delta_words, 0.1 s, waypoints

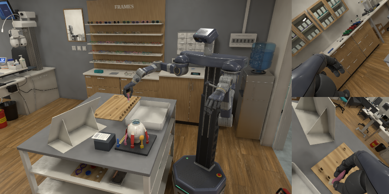R -163 639 1586, 0 100 -6, -100 0 -1, 8, tips 15 33 124, 23 54 125, 6 59 126, -10 42 57, -22 42 52. L 361 516 1016, -25 92 -29, 57 39 72, 39, tips 15 -20 124, 24 -74 125, 6 -73 125, -10 -40 66, -22 -39 59. Base. Camera 1688, -1 38 93, 100 2 0

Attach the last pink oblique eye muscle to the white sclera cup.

R right 9 up 6 near 5 tipaway 0 close 8t500506498i500499499m500494498r500500500l501500499 L right 10 down 1 near 5 tipaway 0 close 1t500500500m500499500r500500500l500499500 B470558554
